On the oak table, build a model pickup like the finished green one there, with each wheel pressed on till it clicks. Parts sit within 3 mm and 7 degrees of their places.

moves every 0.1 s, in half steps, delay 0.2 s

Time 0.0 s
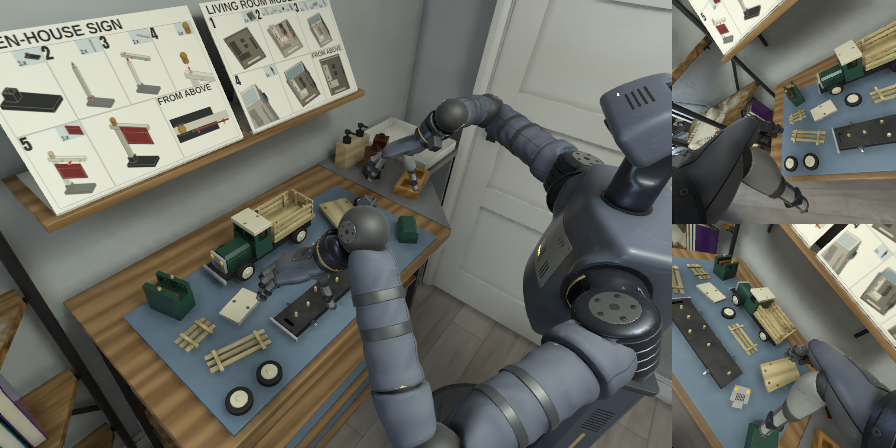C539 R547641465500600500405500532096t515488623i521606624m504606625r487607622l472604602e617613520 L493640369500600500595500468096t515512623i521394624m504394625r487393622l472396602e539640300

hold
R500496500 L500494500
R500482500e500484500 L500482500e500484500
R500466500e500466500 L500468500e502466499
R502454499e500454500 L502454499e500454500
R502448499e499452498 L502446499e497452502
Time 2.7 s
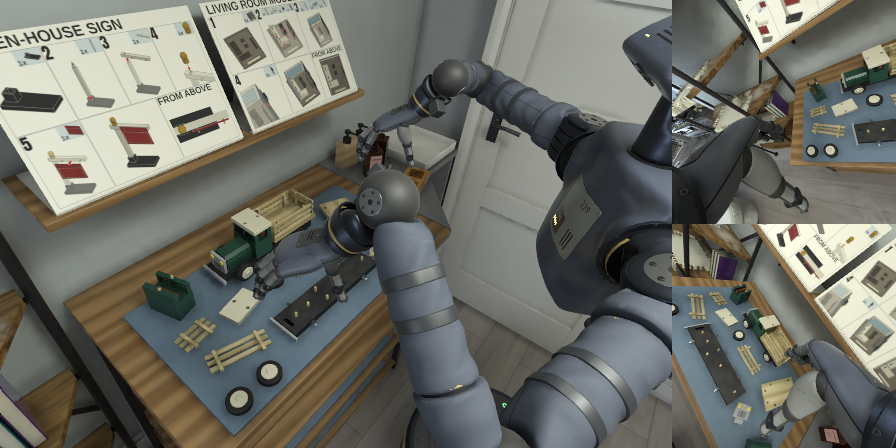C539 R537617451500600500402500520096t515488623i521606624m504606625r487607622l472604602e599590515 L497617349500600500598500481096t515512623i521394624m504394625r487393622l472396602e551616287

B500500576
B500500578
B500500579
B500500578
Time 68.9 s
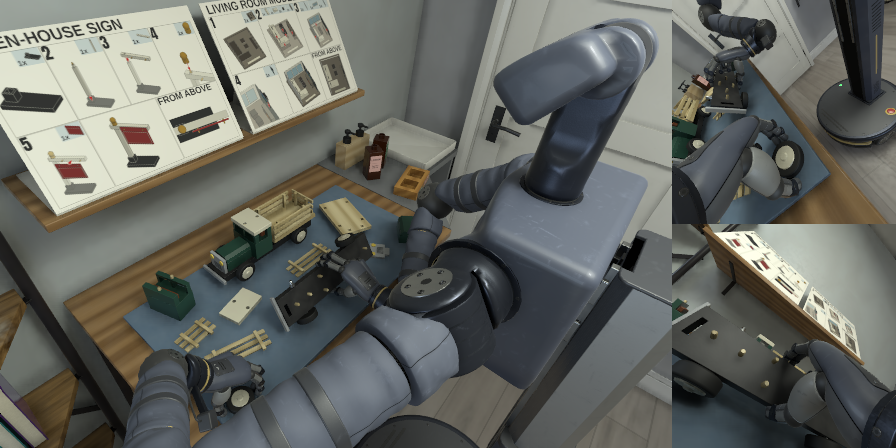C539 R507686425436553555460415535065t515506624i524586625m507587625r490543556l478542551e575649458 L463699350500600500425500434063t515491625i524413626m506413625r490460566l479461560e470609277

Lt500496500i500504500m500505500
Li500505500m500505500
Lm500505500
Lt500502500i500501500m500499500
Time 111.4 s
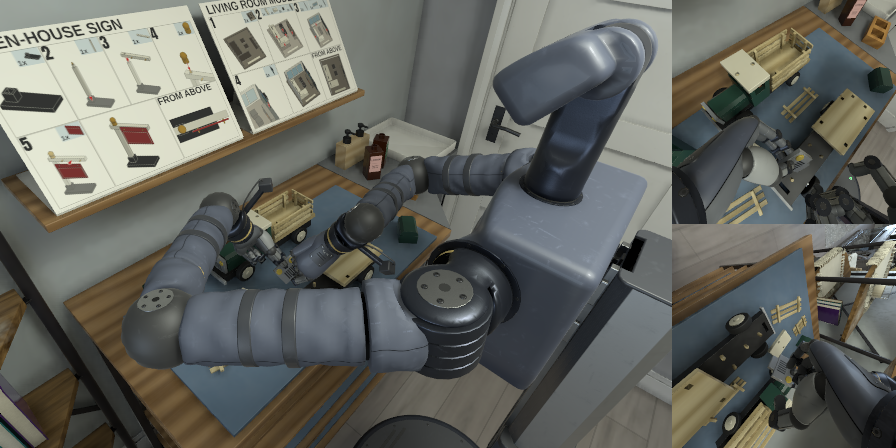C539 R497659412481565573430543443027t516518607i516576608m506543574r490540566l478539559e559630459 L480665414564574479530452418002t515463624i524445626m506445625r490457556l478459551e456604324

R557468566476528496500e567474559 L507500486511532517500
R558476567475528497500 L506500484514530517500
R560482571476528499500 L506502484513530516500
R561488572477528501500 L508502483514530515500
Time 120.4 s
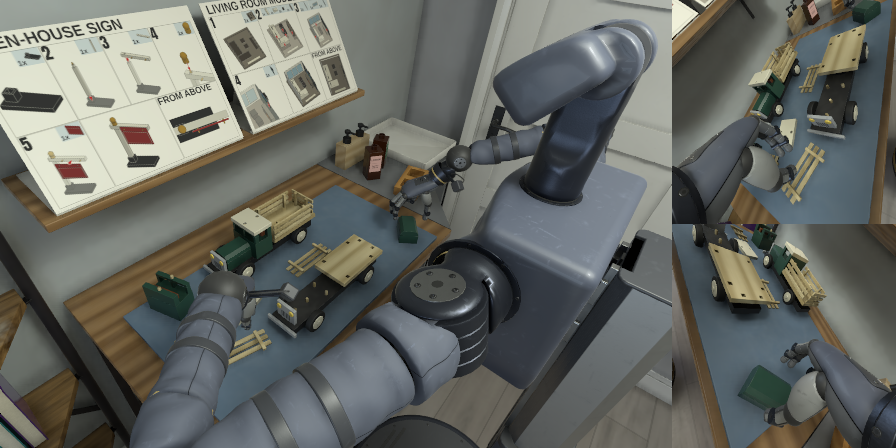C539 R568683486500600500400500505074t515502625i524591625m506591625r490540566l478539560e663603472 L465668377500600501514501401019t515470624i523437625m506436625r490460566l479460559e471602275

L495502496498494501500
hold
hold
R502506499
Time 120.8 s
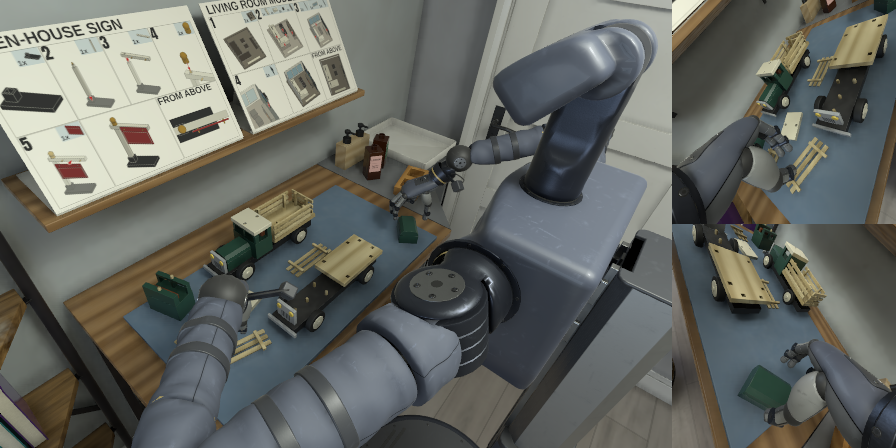C539 R568683486500600500400500505074t515502625i524591625m506591625r490540566l478539560e663603472 L463669375500600500523500403019t515470624i523437625m506436625r490460566l479460559e472602274

R502514499
R500528500
R498538501
R500540500
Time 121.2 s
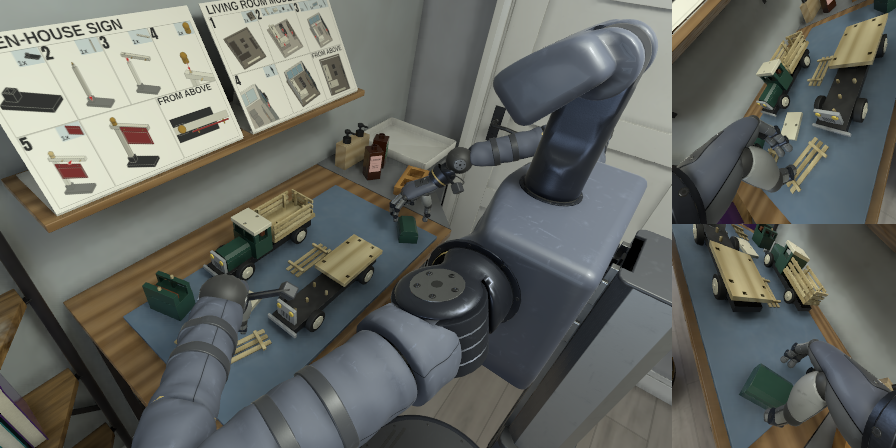C539 R568685486500600500400500505074t515502625i524591625m506591625r490540566l478539560e663603472 L463669375500600500523500403019t515470624i523437625m506436625r490460566l479460559e472602274

R500536500t500503500i500497500m500497500
R500526500i500498500m500498500l501500499
R500512500t500509500i500495500m500495499r500500498l501500498
R500504500t500501500i500499500m500499500r500500501l501500500
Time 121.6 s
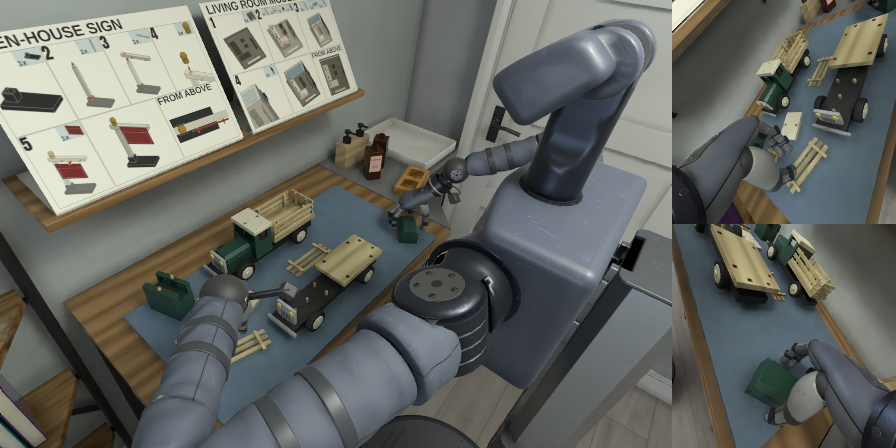C539 R568694486500600500400500505071t515503625i524590625m506590625r490540566l478539560e662609473 L463669375500600500523500403019t515470624i523437625m506436625r490460566l479460559e472602274

Rt500508500i500495500m500495500r500500499l500500499
Rt500498500i500501500m500501501r500500501l500500501
Rt500502500i500496500m500496500
Rt500503500i500495500m500495500
Rt500503500i500495500m500495500
Rt500504500i500495500m500495500
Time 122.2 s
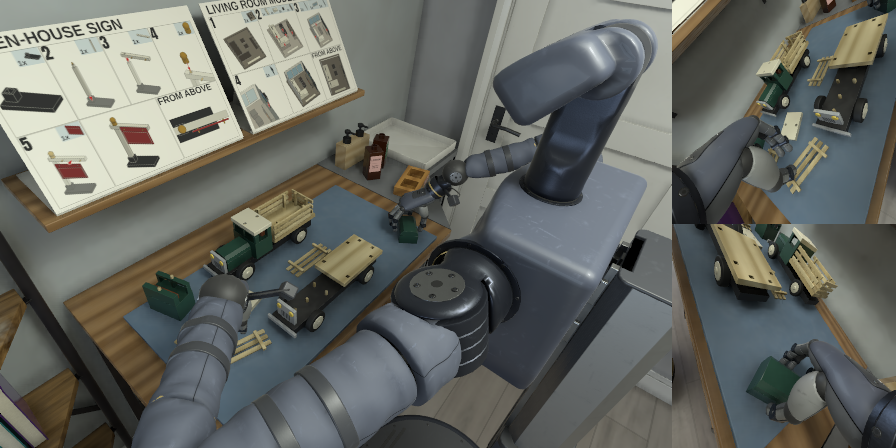C539 R568695486500600500400500505062t515509625i524586625m506586625r490540565l479539559e661610473 L463669375500600500523500403019t515470624i523437625m506436625r490460566l479460559e472602274

Rt500504500i500495500m500495500
Rt500499500m500498500
Rt500503500i500499500
Rt501511499i500497500m500496499r500500498l500500498
Rt501520497i499494499m500493498r500500497
Rt501520497i499492499m500492498l501500497
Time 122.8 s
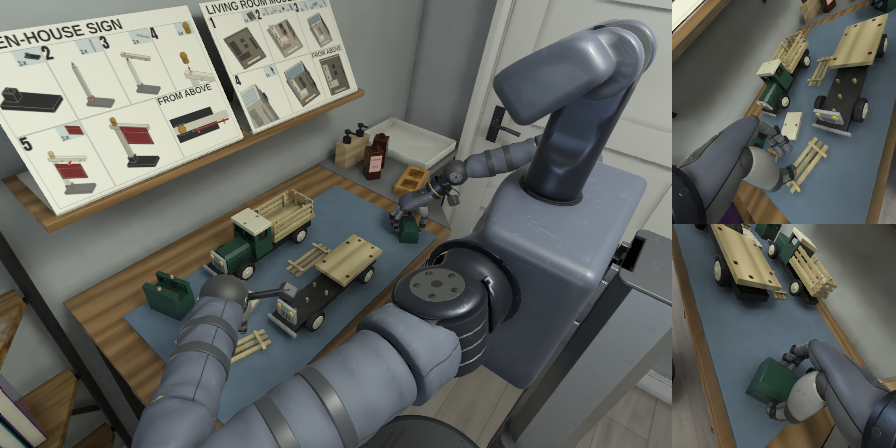C539 R568695486500600500400500505054t515510625i524579626m506580626r490540566l479539560e661610473 L463669375500600500523500403019t515470624i523437625m506436625r490460566l479460559e472602274

Rt501520497i499489499m500489498r500500497
Rr500500497l501501498
Rl500500498
Ri499489498r500500497l500500498
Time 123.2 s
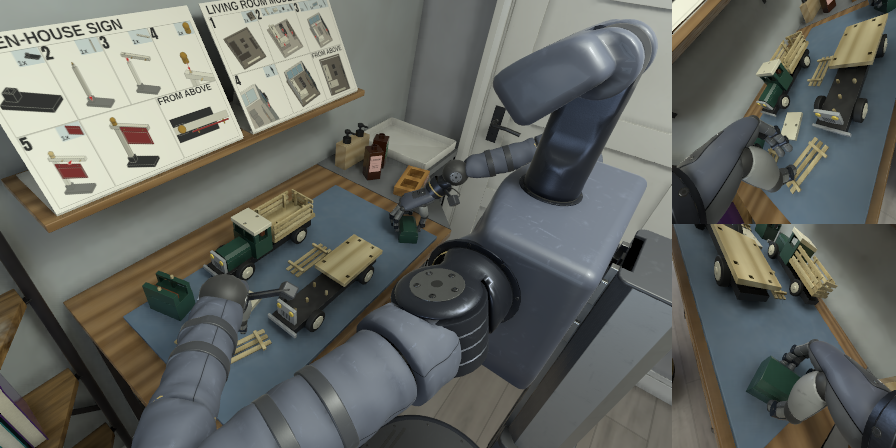C539 R568695486500600500400500505051t515514624i523579626m506579625r490540562l479539557e661610473 L463669375500600500523500403019t515470624i523437625m506436625r490460566l479460559e472602274

hold
Rr500501497l500500498
R500496500
R500490500l500501498
R500478500
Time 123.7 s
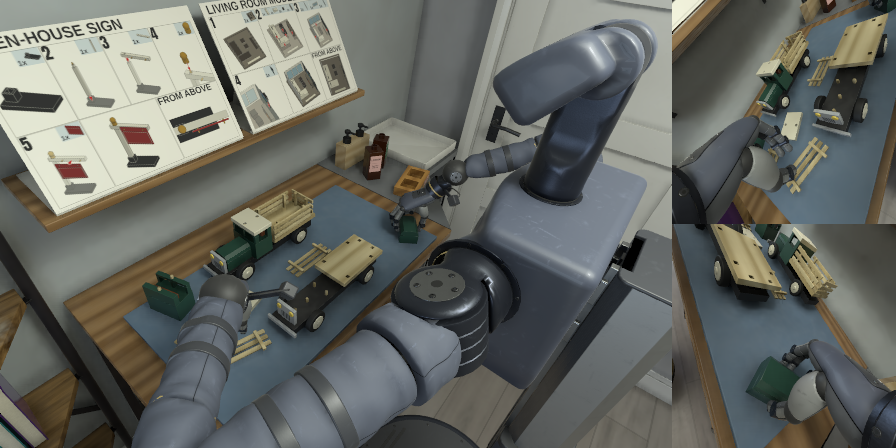C539 R568695486500600500400500505051t515513624i523579625m506579625r491540558l479540554e661610473 L463669375500600500523500403019t515470624i523437625m506436625r490460566l479460559e472602274

R498466497r499501499l500501498
R491450489500502500500
R483442480500506500500
R469440467500510500500r500501499l500501499
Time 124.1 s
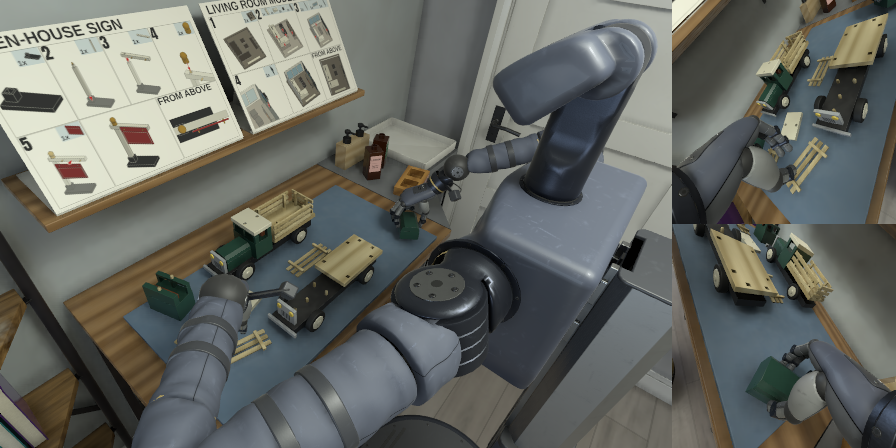C539 R568689486500600500400500505051t515513624i523579625m506579626r490541557l479541552e662607473 L463669375500600500523500403019t515470624i523437625m506436625r490460566l479460559e472602274

R457442456500512500500
R448450445500514500500
R440458441500516500500
R437468436500516500500
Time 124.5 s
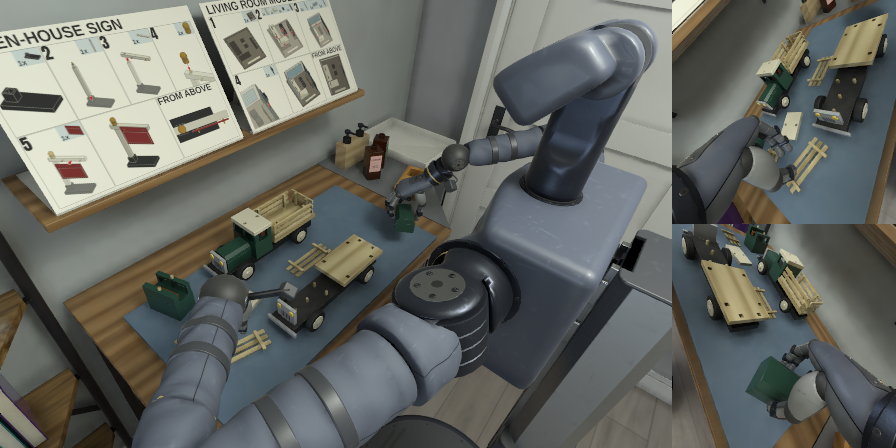C539 R561677478500600500401500513051t515513624i523579625m506579626r490542556l478542551e662606473 L463669375500600500523500403019t515470624i523437625m506436625r490460566l479460559e472602274

R436474434500516500500e435578518
R436478434500516500500e417582515
R435482433500516500500e405584511
R434488431500516500500
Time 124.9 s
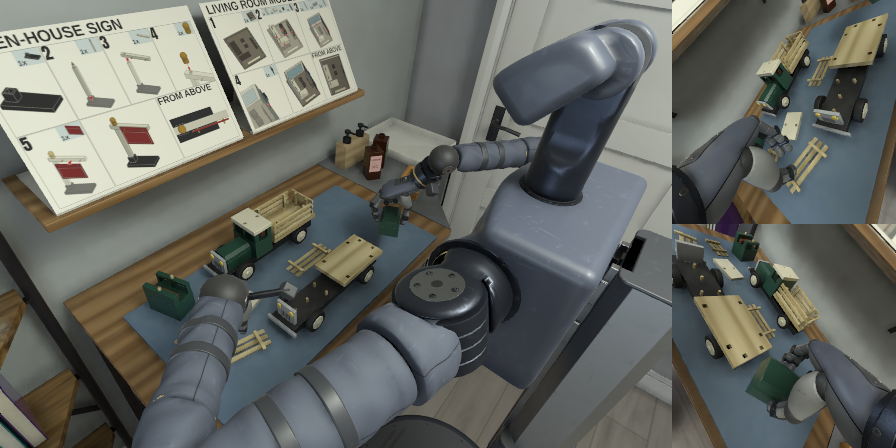C539 R547670464500600501403500525051t515513624i523579625m506579626r490542556l478542551e652620476 L463669375500600500523500403019t515470624i523437625m506436625r490460566l479460559e472602274

R434490431500516500500
R434492431500516500500
R434494431502514499500
R434498431502514499500
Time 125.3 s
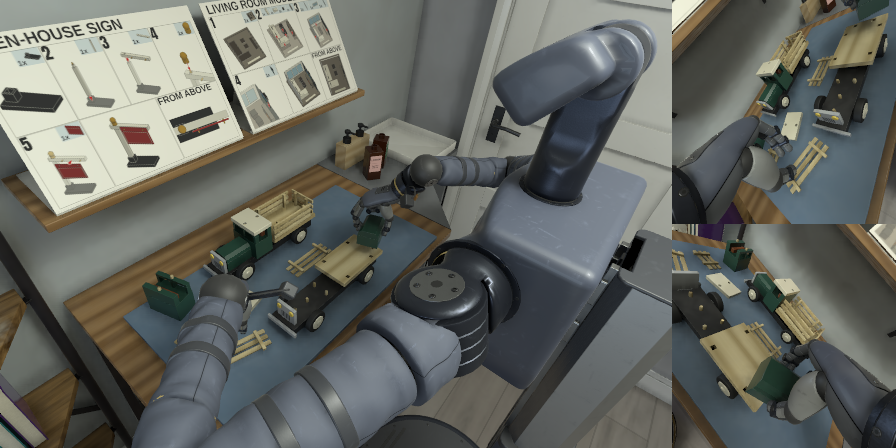C539 R533667449500600500407500536051t515513624i523579625m506579626r490542556l478542551e629638477 L463669375500600500523500403019t515470624i523437625m506436625r490460566l479460559e472602274

R434500431500516500500
R436502430500516500500
R436504430500516500500e395520451
R435506433501516502500
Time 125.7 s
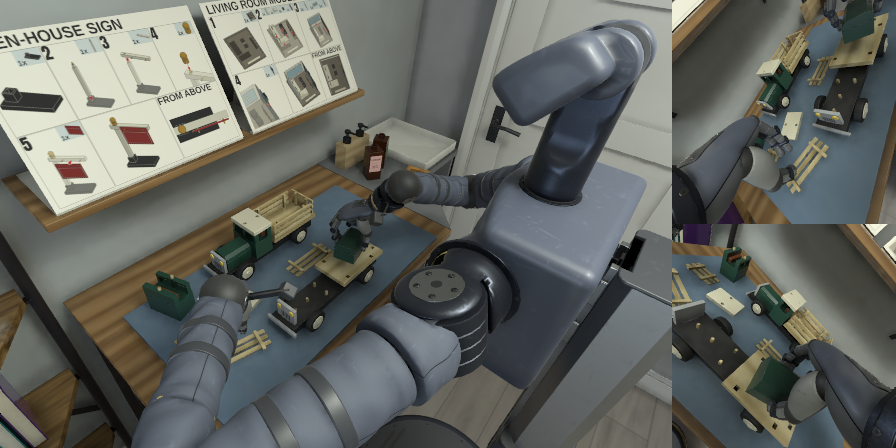C539 R518667434500600501412500547051t515513624i523579625m506579626r490542556l478542551e602649470 L463669375500600500523500403019t515470624i523437625m506436625r490460566l479460559e472602274

R435510433501514502500
R437516431500514500500
R439520435500514500500
R447524444500512500500
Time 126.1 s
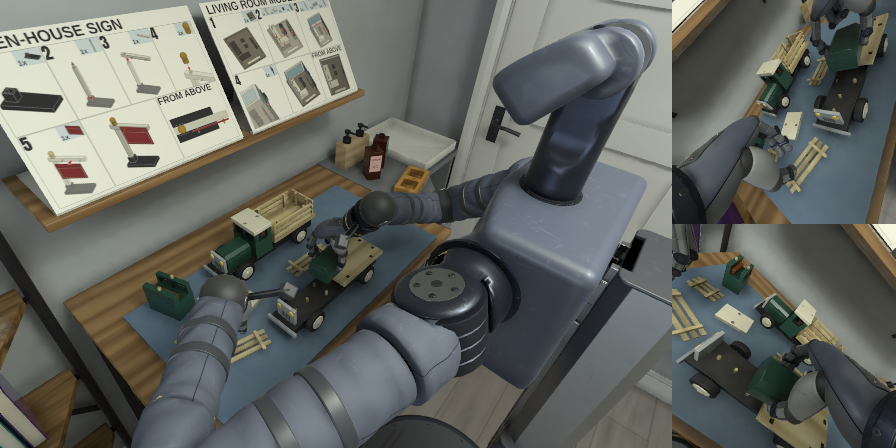C539 R504669419500600501418499557051t515513624i523579625m506579626r490542556l478542551e581653458 L463669375500600500523500403019t515470624i523437625m506436625r490460566l479460559e472602274

R458528453500510500500e459502455
R470530469501506502500
R481530481501504502500
R491524489
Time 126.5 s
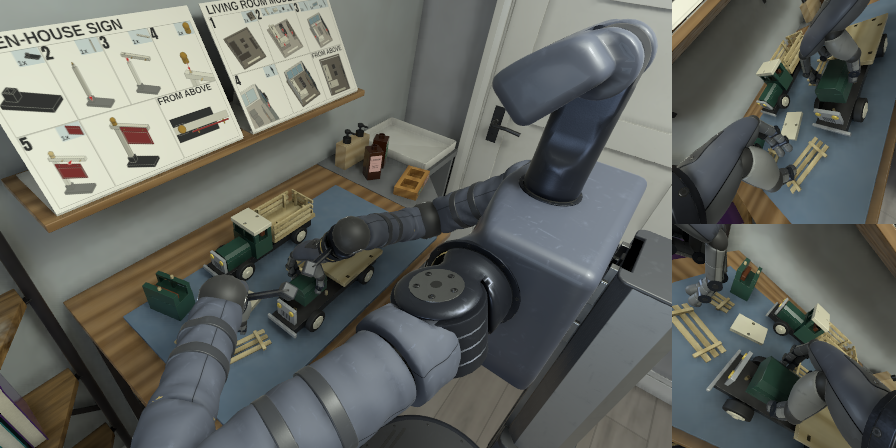C539 R493675408501600502423500564051t515513624i523579625m506579626r490542556l478542551e568655445 L463669375500600500523500403019t515470624i523437625m506436625r490460566l479460559e472602274

R496514493
R500506496
Rt500520497i500490499r500501500
hold
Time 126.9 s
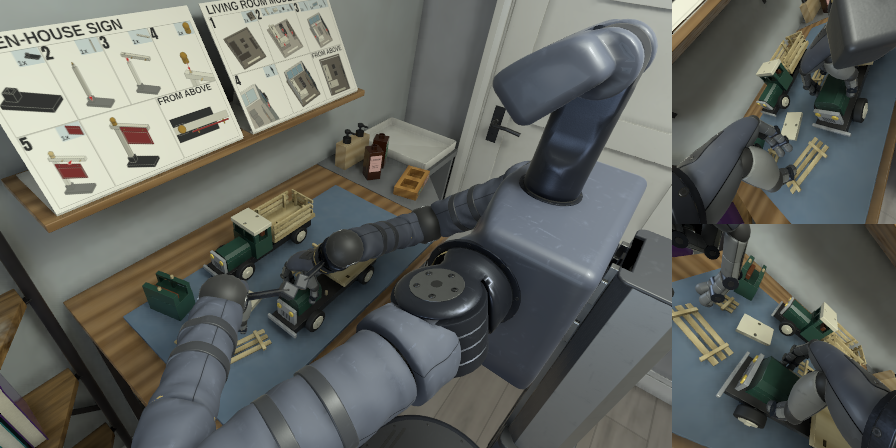C539 R491680405501600502424499565051t515513624i523579625m506579626r490542556l478542551e567656441 L463669375500600500523500403019t515470624i523437625m506436625r490460566l479460559e472602274

R501500502
hold
R498502501
R497504499
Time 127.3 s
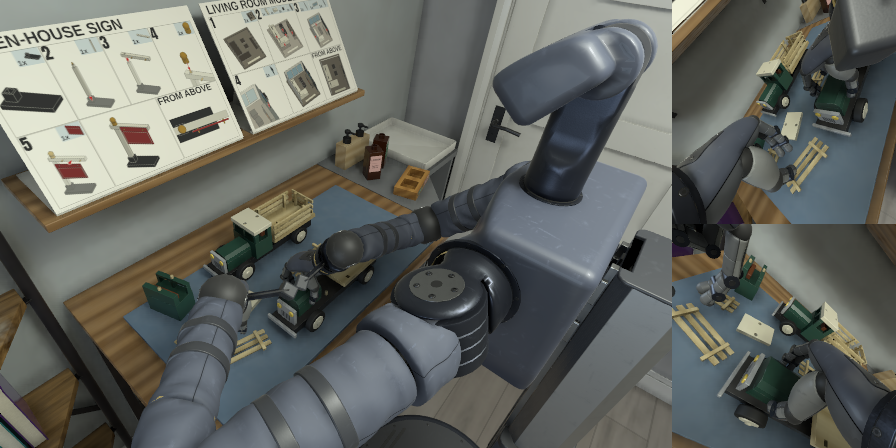C539 R491680405500600502424499565051t515513624i524579625m507579626r490543556l478542551e567656441 L463669375500600500523500403019t515470624i523437625m506436625r490460566l479460559e472602274

R497506499501500497500
R498506501
R498506501
R500506500
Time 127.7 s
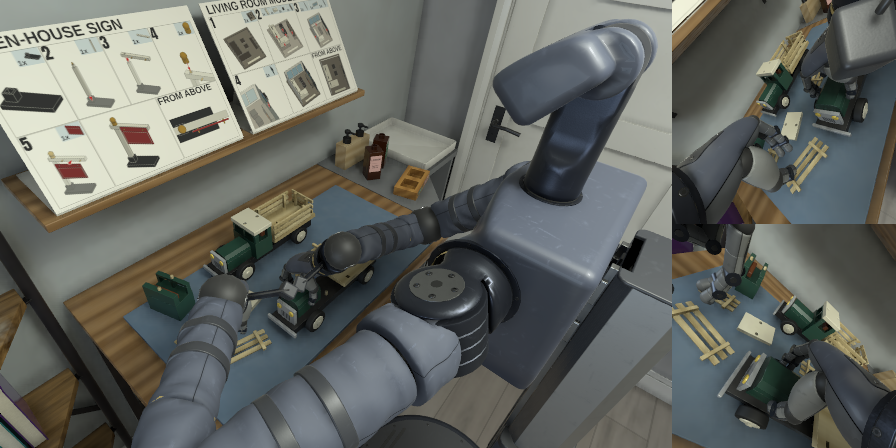C539 R491681405502600502424500565051t515513624i524579625m507579626r490543556l478542550e566656441 L463669375500600500523500403019t515470624i523437625m506436625r490460566l479460559e472602274

R502508499
R501508502
R501508502
R500508500
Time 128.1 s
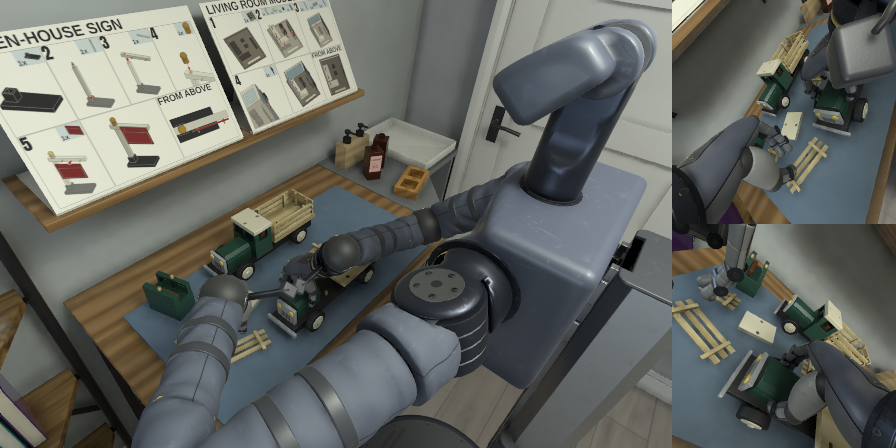C539 R490683405502600502424500565051t515513624i524579625m507579626r490543556l478542550e567656441 L463669375500600500523500403019t515470624i523437625m506436625r490460566l479460559e472602274

R500508500
R502506499
R502504499
Rt502520497m499489497
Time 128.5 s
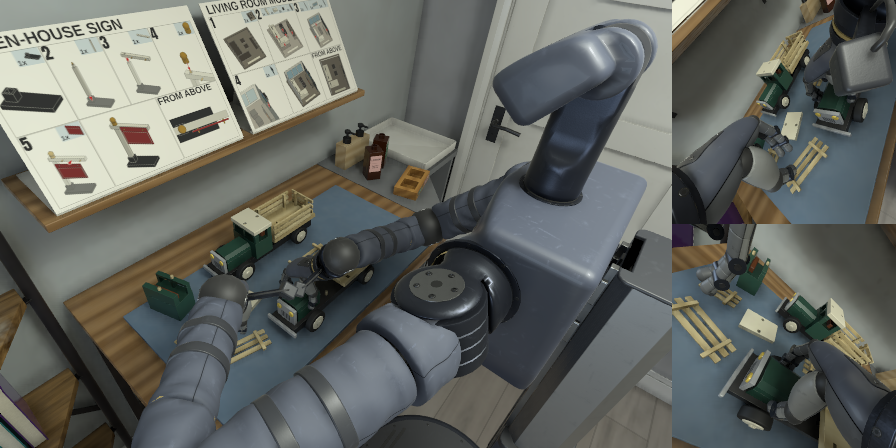C539 R491685406502600502424500565051t515513624i524579625m507579626r490543556l478542550e568657440 L463669375500600500523500403019t515470624i523437625m506436625r490460566l479460559e472602274

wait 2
Rt501510499i499495500m500494499
Rt499500500i501500500m501500500
Rt500498500i500501500m500502500
Rt500497500i500503500m500503500
Rt500497500i500504500m500504500
Rt500494500i500508500m500507500r500499502l500499501
Rt500495500i500506500r500500504l501498505
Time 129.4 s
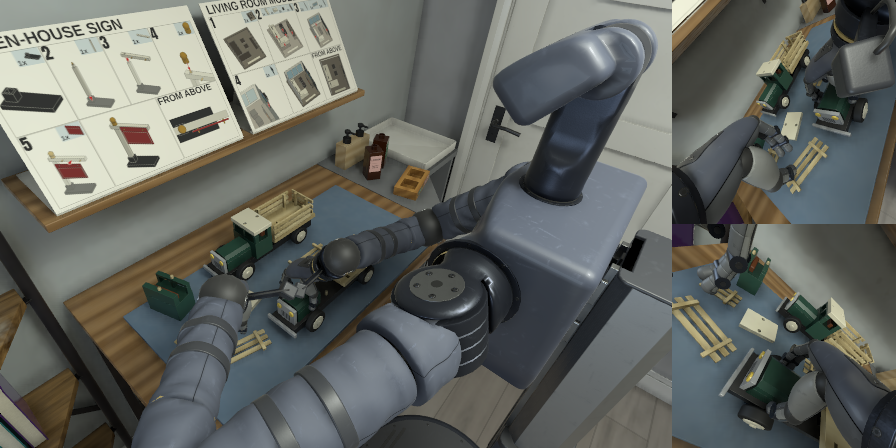C539 R491685405502600502424500565055t515511624i524581626m506581626r490543556l478542550e568657440 L463669375500600500523500403019t515470624i523437625m506436625r490460566l479460559e472602274

Rt500497500r500499503l500499504
Rm500501500r500498506l501498504
Rr500498505l500499504
Rr500500504l501499504
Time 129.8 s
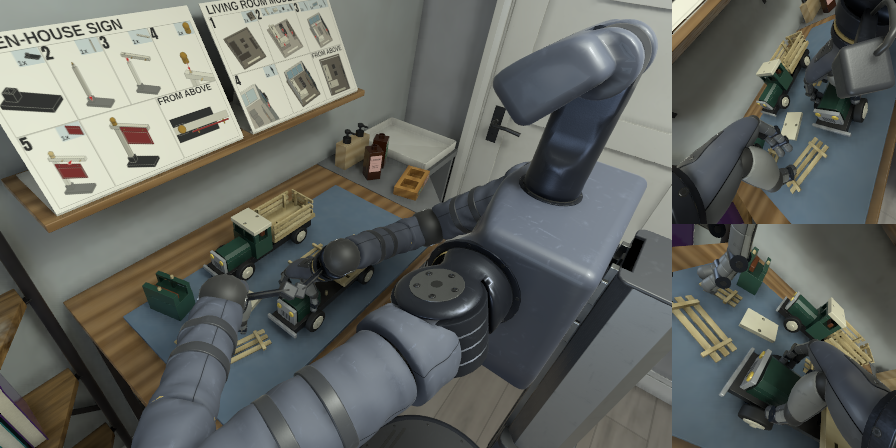C539 R491685405502600502424500565067t515506625i524588626m506588626r490542559l478540554e568657440 L463669375500600500523500403019t515470624i523437625m506436625r490460566l479460559e472602274

Rr500500502l500500503
Rr500500502
Rl500500501
hold
